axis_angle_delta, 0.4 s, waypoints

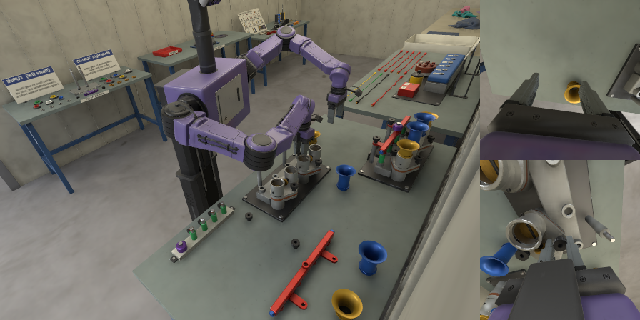R 387 82 111, 0 -1 -100, -92 40 -1, 27. L 467 380 141, 0 0 -100, -27 -96 0, 78. Base. Camera 634 -841 781, -41 70 -59, 89 44 -10

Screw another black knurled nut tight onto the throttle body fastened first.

right position: 0.0 0.0 -0.1; rotation: 0.00 -0.02 -1.00 44.2; gripper: 0.0
left position: 0.0 0.0 0.0
base: 0.0 0.0 0.0
